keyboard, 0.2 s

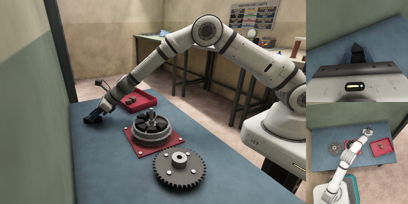R -287 394 666, -76 65 -7, -9 0 100, 35. Camera 425, -1 44 90, 100 1 0

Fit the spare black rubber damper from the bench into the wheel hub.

> r13 w1 x12
